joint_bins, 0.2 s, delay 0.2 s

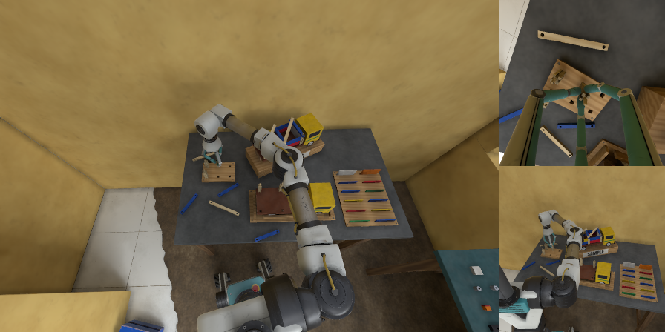R joints 93 11 -92 48 -90 88 -40, 694 -4 868, 0 0 -100, -22 -97 0, 9, tips 0 -7 198, 12 5 198, -11 4 199. Torso joints 302. Base. Camera 109 -22 1810, 48 -13 -87, -26 -97 0

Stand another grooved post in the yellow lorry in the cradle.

132 146 130 170 130 132 152 0 128 128 128 128 128 128 128 128 128 128 128 128 128
